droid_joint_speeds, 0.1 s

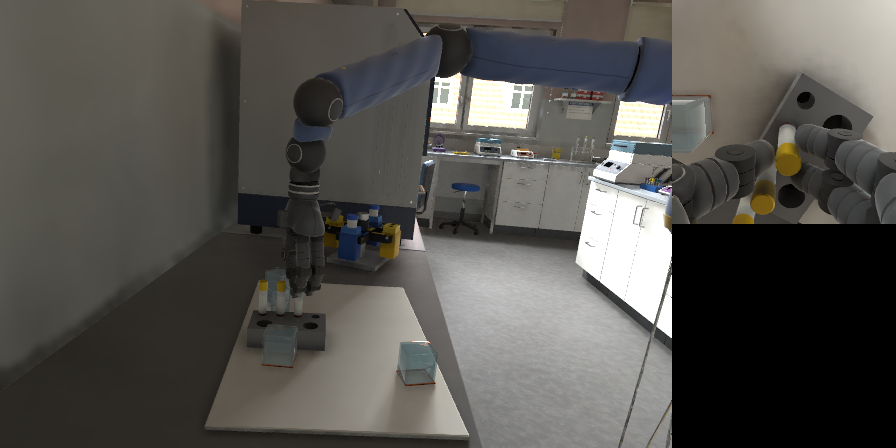R joints 96 18 -116 70 -69 13 27, 934 -115 117, 0 0 -100, -44 90 0, 12, tips 0 -18 177, 15 17 178, -15 16 178. Torso joints 825. Base. Camera 922 786 463, -6 -97 -24, -100 4 7

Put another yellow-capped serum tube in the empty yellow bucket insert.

[0.00, 0.00, 0.00, -0.01, 0.00, 0.00, 0.00, 0.98, 0.000, 0.012, 0.000, 0.000, -0.010, 0.000, 0.000, -0.012, 0.000, 0.000, 0.000, 0.000, 0.00]
